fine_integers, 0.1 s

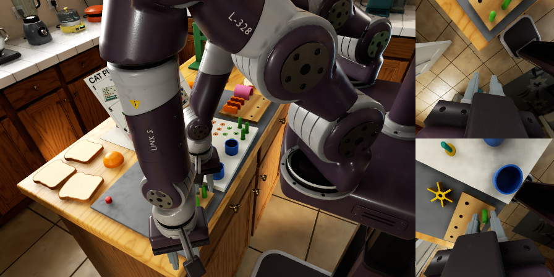R 334 153 61, -1 -1 -100, -78 -63 2, 27. L 242 377 138, 1 1 -100, -77 -64 -1, 27. Base. Camera 56 564 640, 41 -66 -63, -87 -48 -6
33400,15343,6119,28236,-13434,-71,2658,24199,37746,13836,-28356,13301,-95,2690,0,0,0

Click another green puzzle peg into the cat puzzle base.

33420,15357,6141,28280,-13304,-78,0,24224,37764,13828,-28385,13314,-104,2690,1,3,-1
